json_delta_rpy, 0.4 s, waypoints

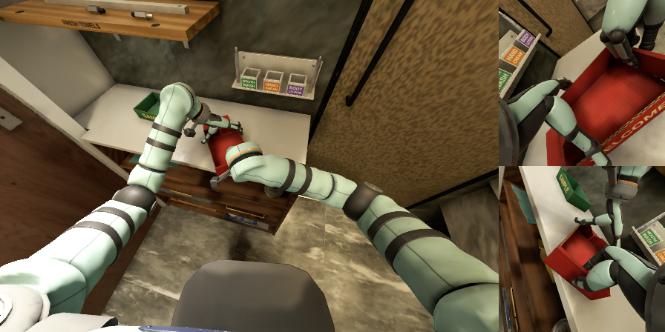R 467 76 827, 6 3 -100, 93 35 7, 0, tips 12 33 104, 14 45 105, 5 38 52. L 576 129 833, -2 3 -100, -41 91 4, 81, tips 12 30 90, 18 -110 90, 4 -108 92. Base. Camera 176 4 1284, 54 4 -84, 6 -100 -1

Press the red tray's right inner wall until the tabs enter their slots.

{"right": {"position": {"x": 0.4, "y": -0.1, "z": -10.4}, "rotation": {"roll": -0.3, "pitch": 0.6, "yaw": 0.0}, "thumb": {"thumb_x": 5.2, "thumb_y": 30.1, "thumb_z": -16.4}, "index": {"index_x": 6.9, "index_y": -29.5, "index_z": -17.9}, "middle": {"middle_x": -0.1, "middle_y": -0.1, "middle_z": 0.7}}, "left": {"position": {"x": 1.5, "y": 0.2, "z": -3.8}, "rotation": {"roll": -0.6, "pitch": -0.3, "yaw": 0.2}, "thumb": {"thumb_x": -1.1, "thumb_y": -3.9, "thumb_z": 2.9}, "index": {"index_x": -0.1, "index_y": 3.5, "index_z": 2.7}, "middle": {"middle_x": -0.4, "middle_y": 1.7, "middle_z": 1.5}}, "base": {"forward": 0.3, "left": -0.3, "turn_left": 0.0}}
